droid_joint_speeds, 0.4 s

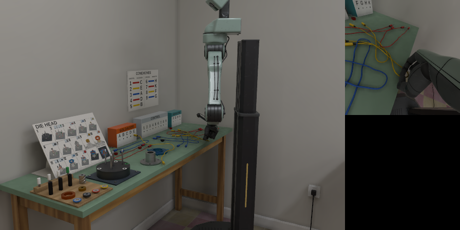R joints 92 -40 126 2 -49 30, 116 -242 14, 34 -7 -94, -44 -90 -8, 0, tips 24 46 129, 27 61 131, 8 54 76, -14 51 68. Torso joints 778. Base. Camera 193 1939 586, 7 -98 -18, -100 -7 0

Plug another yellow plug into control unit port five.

[-0.72, -0.15, -0.03, -0.76, 0.24, 1.07, 1.00, 0.000, -0.005, 0.000, -0.003, 0.005, 0.003, 0.000, -0.003, 0.005, 0.001, -0.003, 0.005, 0.000, 0.000, 0.000, 0.000]
